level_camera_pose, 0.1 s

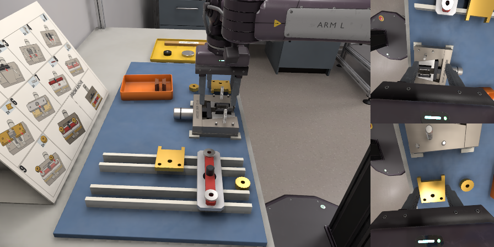R 115 415 779, -1 100 0, -100 -1 4, 58. L 82 349 581, 0 100 0, -100 0 4, 62. Base. Camera 450, 1 59 81, 100 -2 0
R529604445499600500400499504058 L521587395500600500400500504062 B500500500

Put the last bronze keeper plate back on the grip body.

R528596441499600500400499504048 L512587384500600500400500504070
